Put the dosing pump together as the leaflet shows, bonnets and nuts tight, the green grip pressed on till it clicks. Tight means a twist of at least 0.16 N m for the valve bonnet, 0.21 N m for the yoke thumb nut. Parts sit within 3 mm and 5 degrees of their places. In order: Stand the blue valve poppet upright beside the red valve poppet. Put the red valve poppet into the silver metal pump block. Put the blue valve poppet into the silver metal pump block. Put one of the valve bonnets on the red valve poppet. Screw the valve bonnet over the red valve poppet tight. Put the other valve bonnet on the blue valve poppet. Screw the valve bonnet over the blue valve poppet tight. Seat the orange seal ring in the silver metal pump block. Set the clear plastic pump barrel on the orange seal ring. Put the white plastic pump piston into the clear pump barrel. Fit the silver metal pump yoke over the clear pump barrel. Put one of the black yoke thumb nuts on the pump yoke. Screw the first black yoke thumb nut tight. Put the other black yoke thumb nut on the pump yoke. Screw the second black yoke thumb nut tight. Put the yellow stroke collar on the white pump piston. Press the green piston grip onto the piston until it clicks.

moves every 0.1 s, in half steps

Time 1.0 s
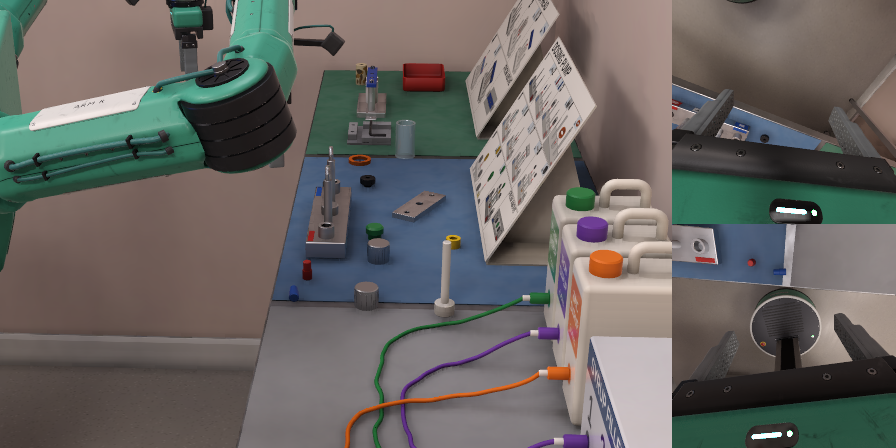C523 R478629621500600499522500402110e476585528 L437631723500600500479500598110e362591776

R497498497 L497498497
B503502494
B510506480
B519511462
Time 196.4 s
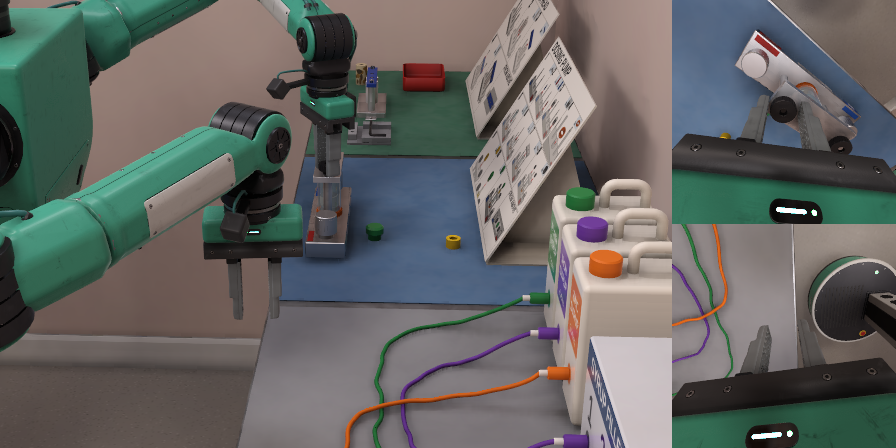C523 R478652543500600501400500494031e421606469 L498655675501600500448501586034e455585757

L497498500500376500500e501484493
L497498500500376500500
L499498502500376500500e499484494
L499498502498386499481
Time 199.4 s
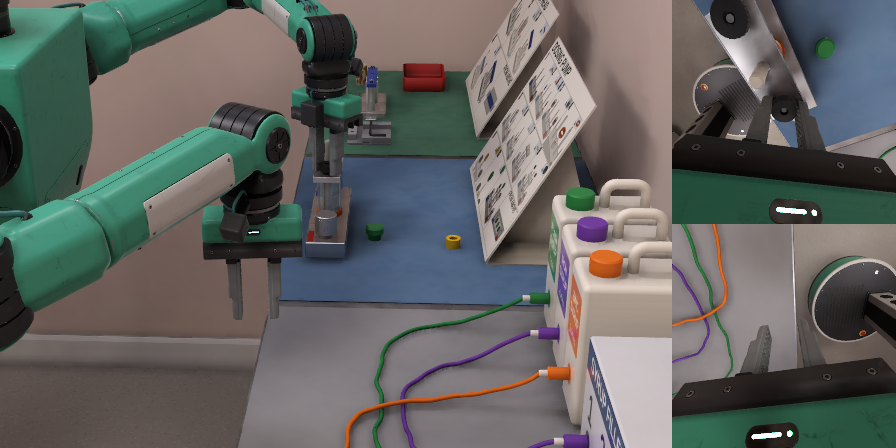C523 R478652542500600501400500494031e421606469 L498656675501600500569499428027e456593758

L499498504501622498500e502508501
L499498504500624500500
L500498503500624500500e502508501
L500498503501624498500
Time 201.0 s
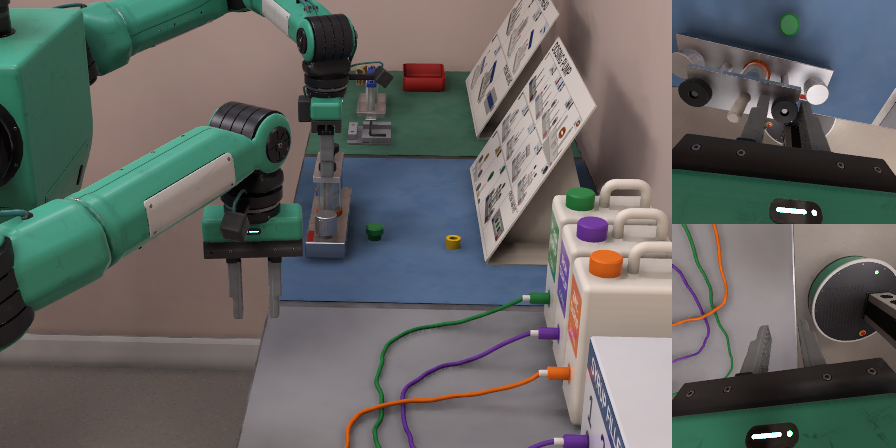C523 R478651543500600501400500494031e421606469 L498656675501600500500500400034e456595759

L499498502500382500500
L497498500500380500500
L497500500500380500500e501494498
L497498500500382500500
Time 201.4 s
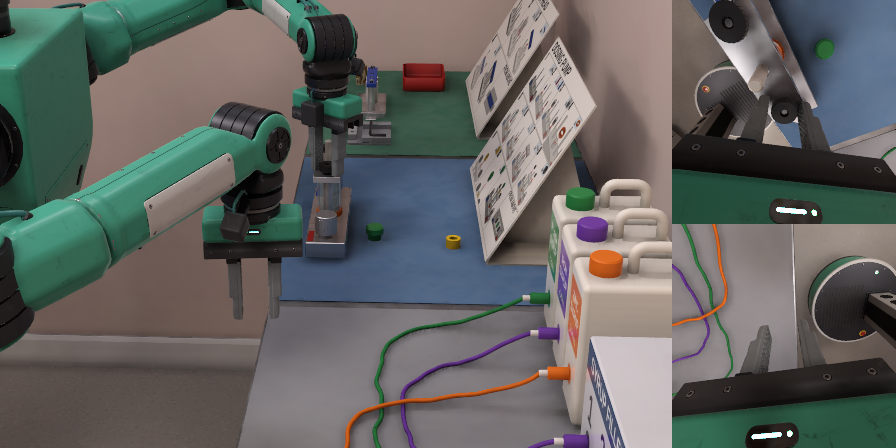C523 R478652543500600501400500494031e421606469 L498656675501600500576500434034e456593758

L497498500500380500500e501486496
L497498500500380500500
L499498502500380500500e501488496
L499498502500382500500
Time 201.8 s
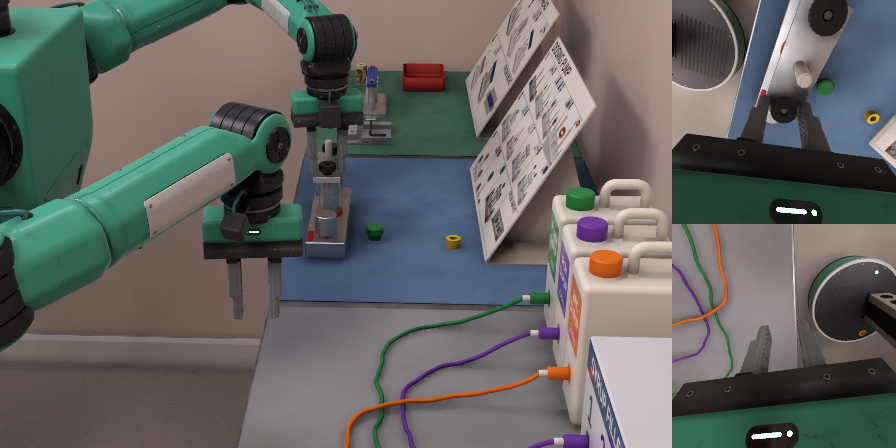C523 R478652543500600501400500494031e421606469 L498656675501600500597499525034e456591758

L499498502500382500500e500488497
L497498500498382499500
L497498500498380499500e498490499
L496500502500388500481
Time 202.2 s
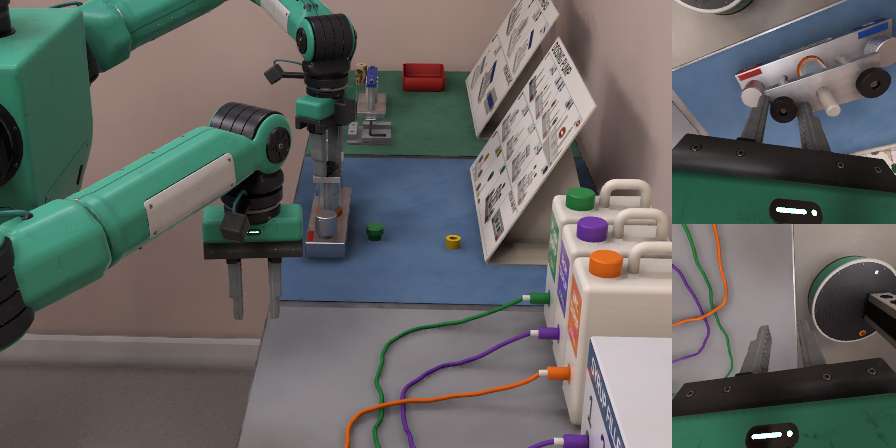C523 R478652543500600501400500494031e421606469 L498656675501600500544500590034e455589758

L499498502500430500500
L500498503500472500500
hold
hold
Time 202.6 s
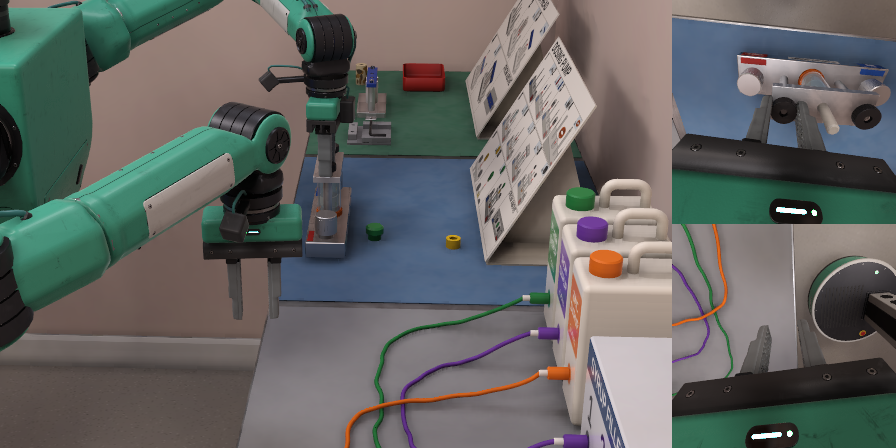C523 R478652542500600501400500494031e421606469 L498656675501600500513500599027e456588758

hold
L500498503500540500500e503500497
L500498503500580500500
L500498503500600500500
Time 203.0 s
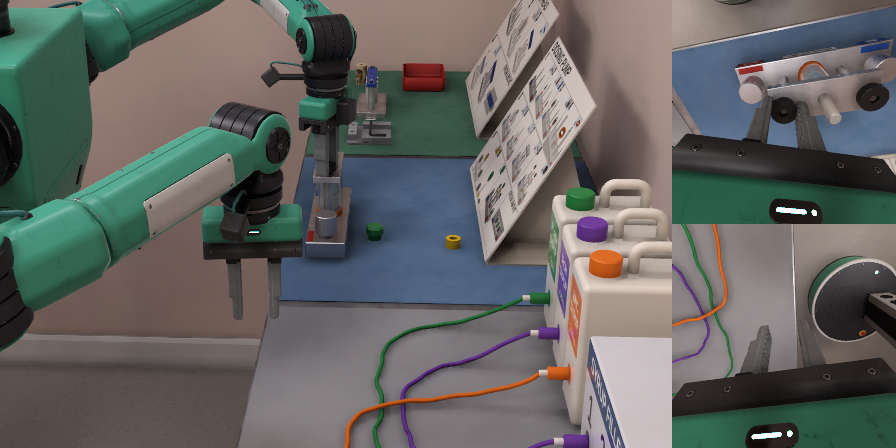C523 R478652542500600501400500494031e421606469 L498656675501600500547500588027e456588758

L499498502500602500500e504508498
L499498502500602500500
L499498502500602500500
L499498502500600500500e504510498
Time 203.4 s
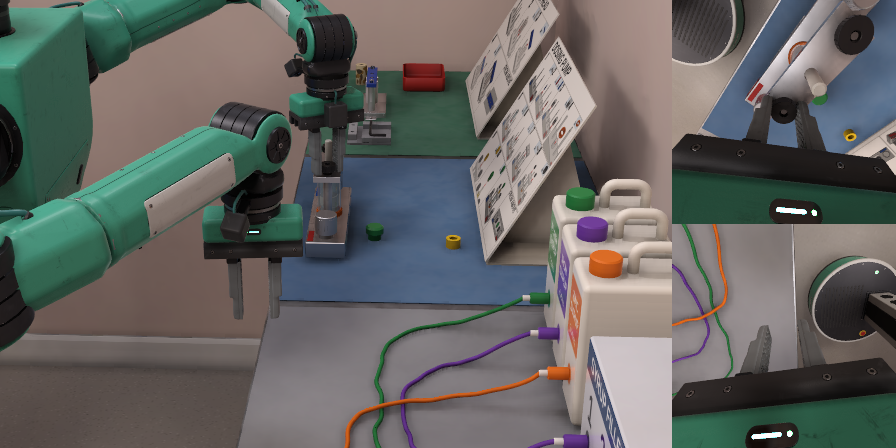C523 R478652543500600501400500494031e421606469 L498656675501600500594499534027e456591758

L499498502500600500500
L499498502501598498500e503506500
L499498502501598498500
L499498502501588498500
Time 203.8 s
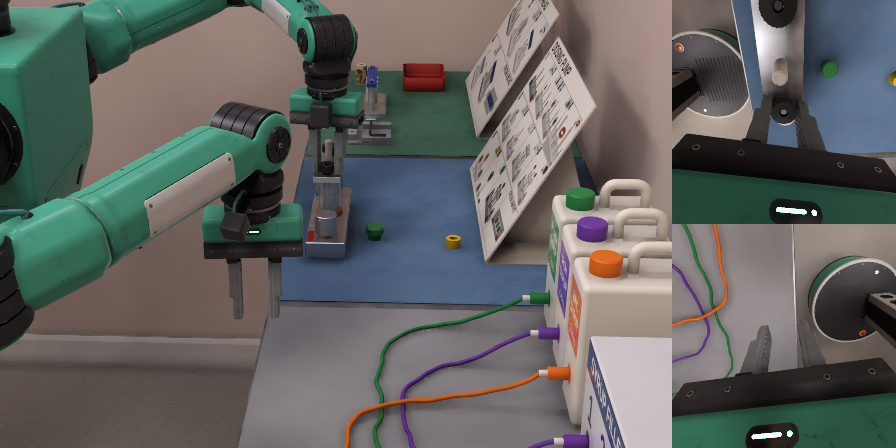C523 R478652543500600501400500494031e421606469 L498656675501600500596499473027e456592758

L499498502501576498500e503500497
L497498500501570498500
L497498500501568498500
L497498500500570500500
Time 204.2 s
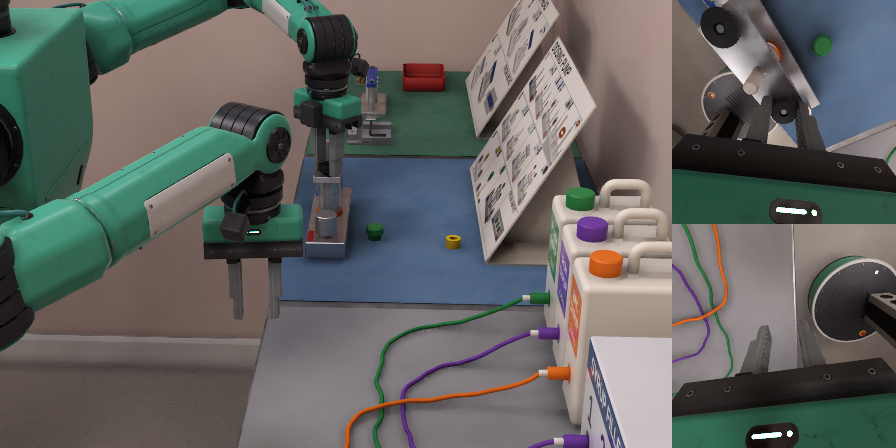C523 R478652543500600501400500494031e421606469 L499656675501600500565500424027e456593758

L497498500500570500500
L496498502500570500500e503502497
L496498502500568500500
L496498502500568500500
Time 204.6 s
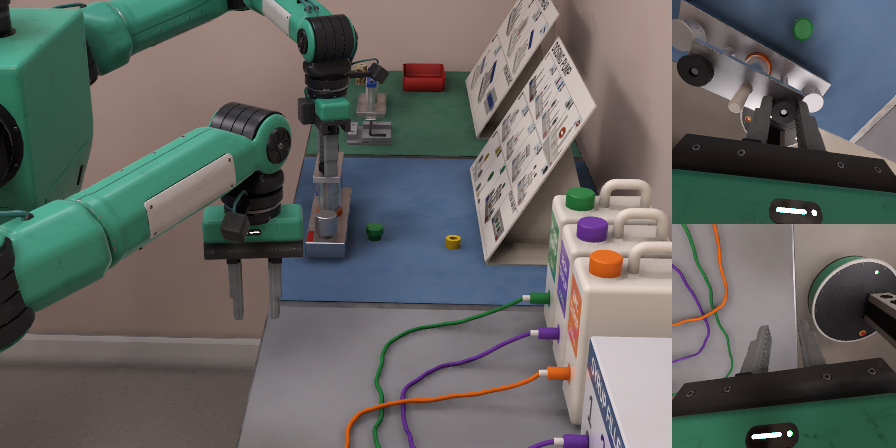C523 R478652542500600501400500494031e421606469 L499656675501600500527500404027e456594758

L496498502500568500500
L496498502500570500500e503500497
L496498502500568500500
L497498500500492500500
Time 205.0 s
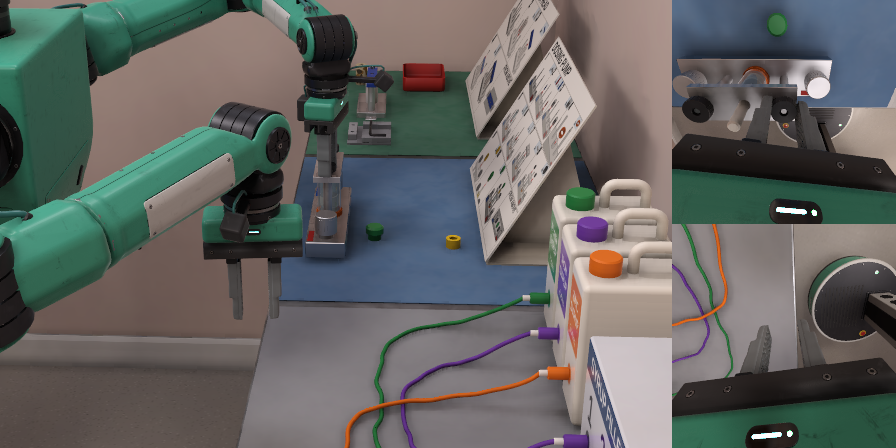C523 R478652542500600501400500494031e421606469 L498656675501600500477500403027e456595759

L499498502
hold
hold
hold
L499498502500510500500
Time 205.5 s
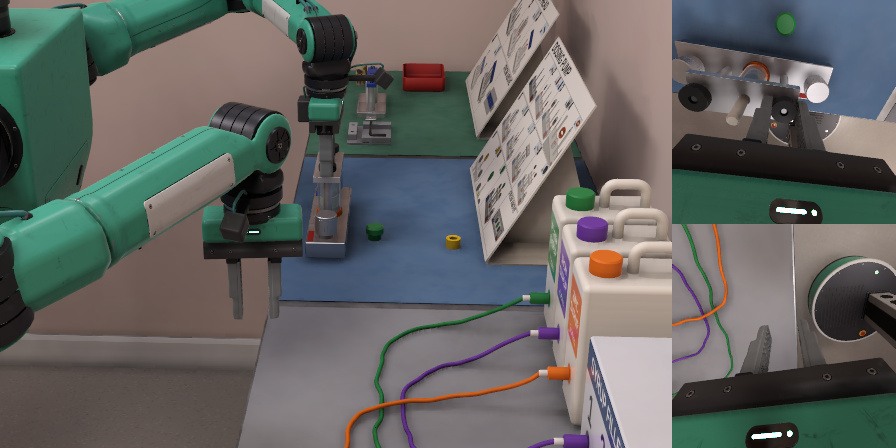C523 R478652543500600501400500494031e421606469 L498656675501600500493500400026e456595759

L499498502500520500500
L499498502500526500500
L499498502500528500500
L499498502500520500500
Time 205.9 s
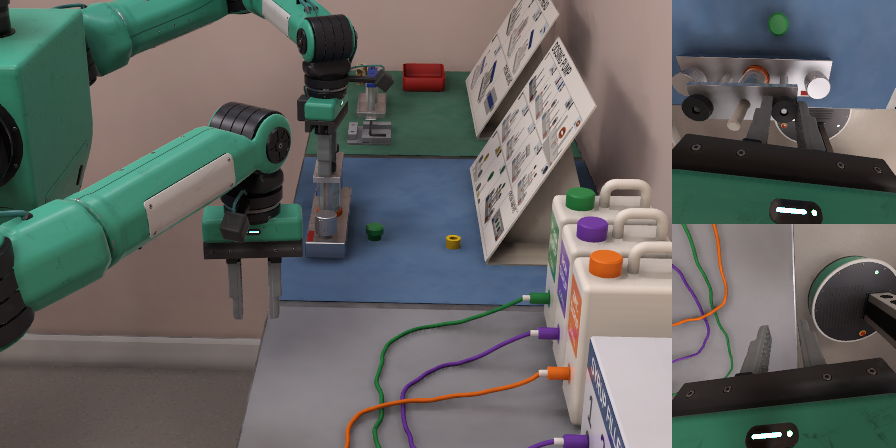C523 R478652543500600501400500494031e421606469 L498656675501600500480500402026e457596759

hold
hold
L499498502498502499512
hold
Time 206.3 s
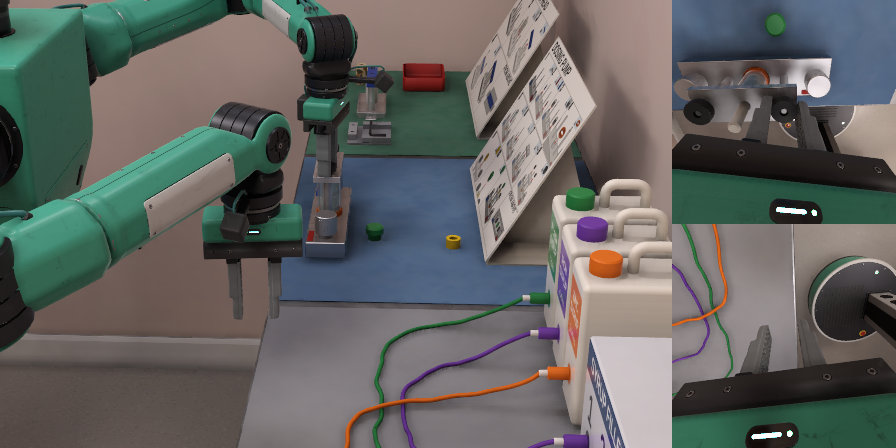C523 R478652543500600501400500494031e421606469 L498656675501600499475500403037e456596759

hold
hold
L497496500
L497484500
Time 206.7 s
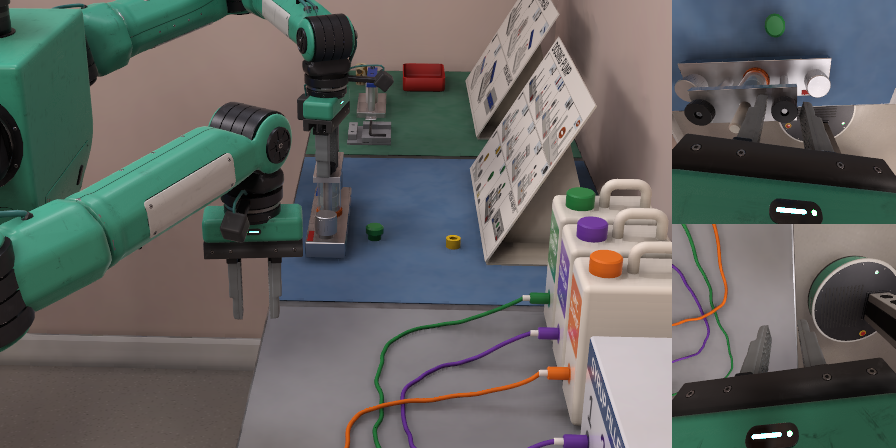C523 R478652543500600501400500494031e421606469 L498655675501600499474499403038e456596759

L500466500
L503440500
L513424500502494501500e503462487
L548446496502464501500
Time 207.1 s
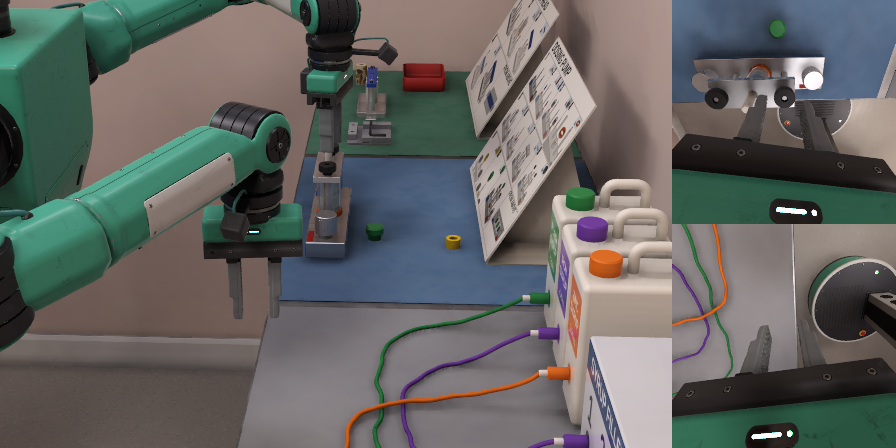C523 R478652543500600501400500494031e421606469 L500645675501600499476500403038e456592758

L583484491500432500500
L600532489500416500500
L601562491500412500500e549516447
L600578489500414500500e550526446
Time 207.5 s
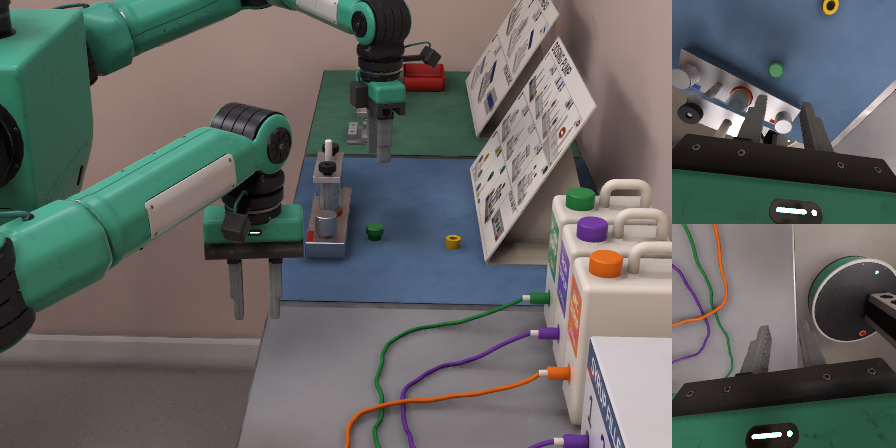C523 R478652543499600501400500494031e421606469 L521650673499600499537500407038e464591749

L600582489501414498500e550534443
L600584489500416497500e551534436
L600582489500418497500
L586568491500430497500
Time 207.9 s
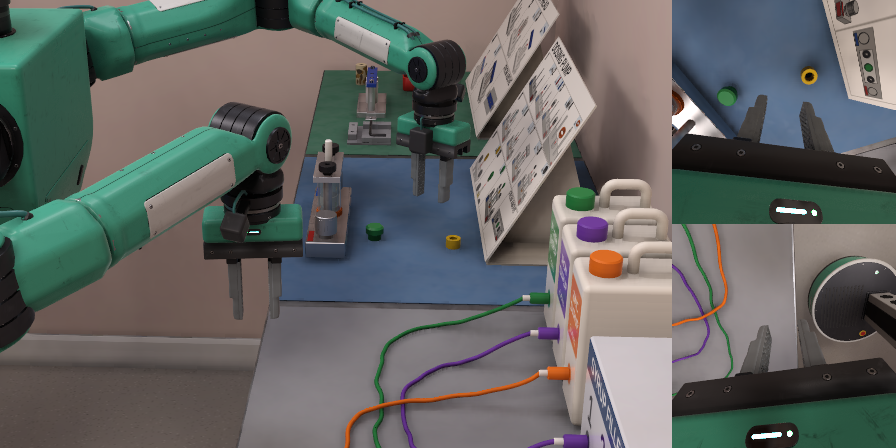C523 R478652542500600501400500494031e421606469 L542667670499600499583500444038e474598737

L566560495500444500500
L538546498500466497500
L517534498500484497500
L504518501500494497500
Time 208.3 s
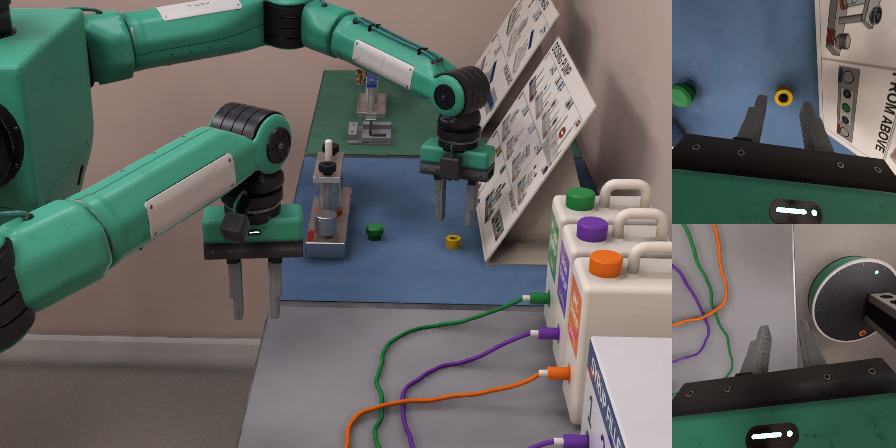C523 R478652542500600501400500494031e421606469 L550675669500600499593500462038e479604729

hold
hold
hold
L497508500
L497518497
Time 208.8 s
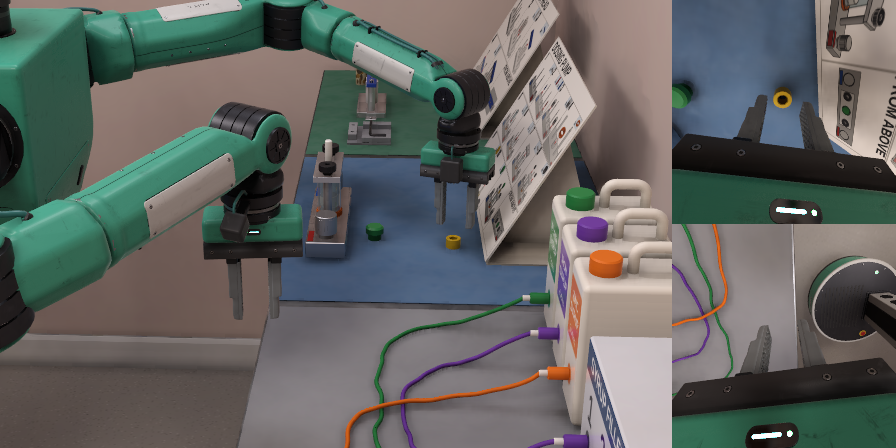C523 R478652542500600501400500494031e421606469 L550677669500600499593499463038e479605729

L495530496e507514488
L495534496502502501500e508514484
L496530499
L497522500
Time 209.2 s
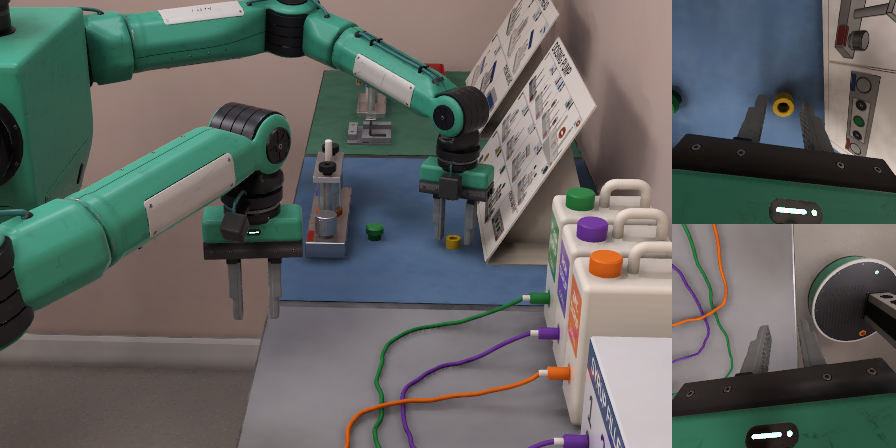C523 R478652542500600501400500494031e421606469 L550684668499600500593500462038e480608727

L499508502
hold
hold
L497498500498500499473
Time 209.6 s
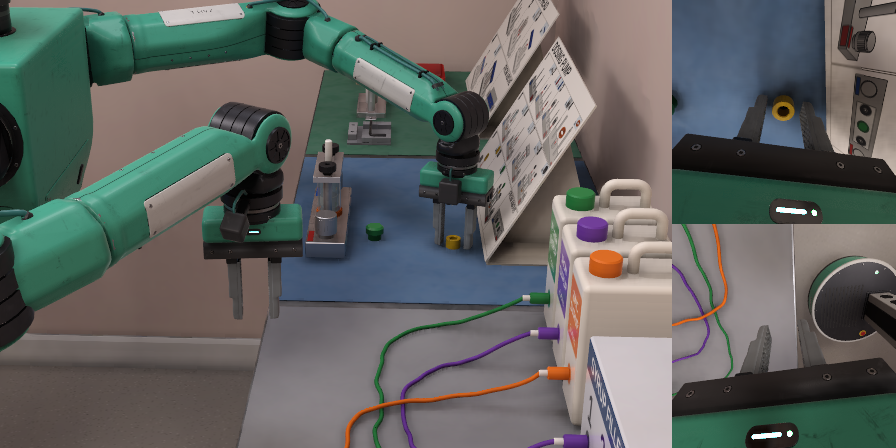C523 R478652542500600501400500494031e421606469 L550685668500600500593500462038e480608727

hold
hold
hold
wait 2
L497484503
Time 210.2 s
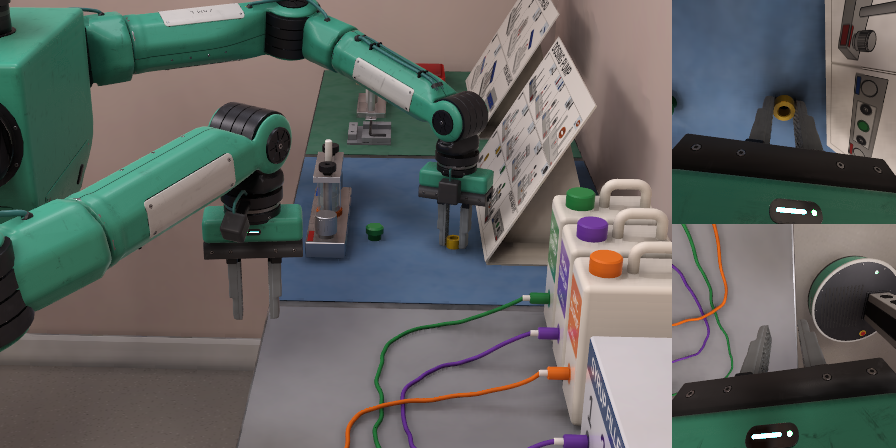C523 R478652542500600501400500494031e421606469 L550685668500600499593500462023e480609728

L495468503
L480448509
L459434515e482460532
L438422524500502500500
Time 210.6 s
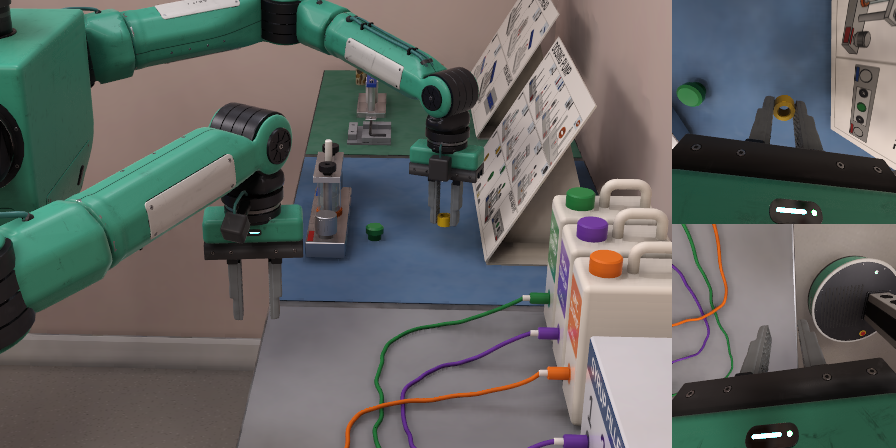C523 R478652542499600501400500494031e421606469 L544674670501600499593499462023e477603732

L422416529502506501500
L414412532
L409410534500504503500
L409410534499506502500e447462560
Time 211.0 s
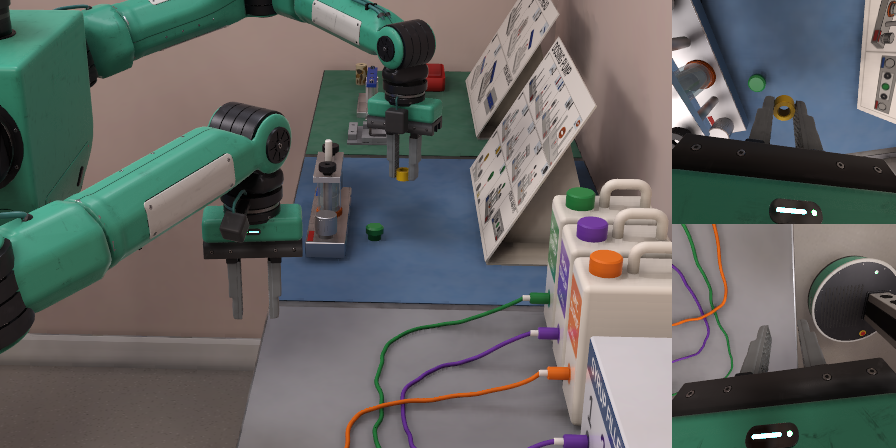C523 R478652543500600501400500494031e421606469 L527656676501600500591499459023e467594746

L411412532e447462555
L408420533500504503500e445468551
L407432534500506503500e444478549
L412456531500506503500
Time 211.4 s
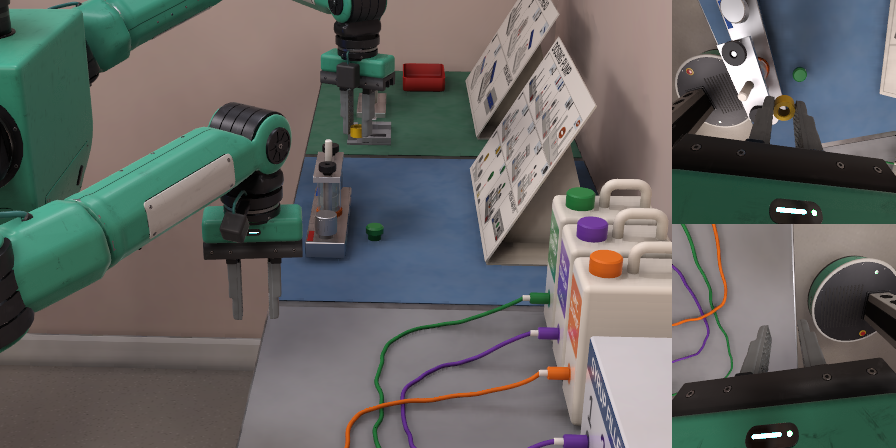C523 R478652543500600501400500494031e421606469 L508640683501600499589499455023e455587758

L420484527
L445510519500502503500
L471518510500502500500
L489514504
